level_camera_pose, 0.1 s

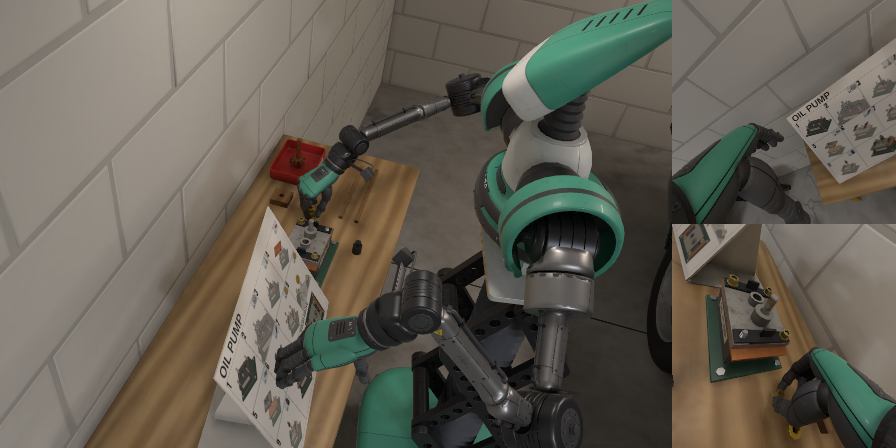R 58 1096 1245, 0 100 0, -87 0 -50, 1, tips 15 36 124, 16 58 125, 7 45 63, -10 42 56, -22 41 51. L 68 790 554, 0 100 0, 100 0 -9, 96, tips 15 12 123, 21 -106 124, 4 -106 125, -13 -107 122, -28 -104 102. Base. Camera 1132, 7 67 74, 99 -11 0
R515774561500600500413500450001t500500500i500500500m500500500r500500500l500500500 L517697388500600500600500491096t500500500i500500500m500500500r500500500l500500500 B500500500

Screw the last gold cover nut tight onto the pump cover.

R515769559501600500425501434000t502514495i502485494l500500501
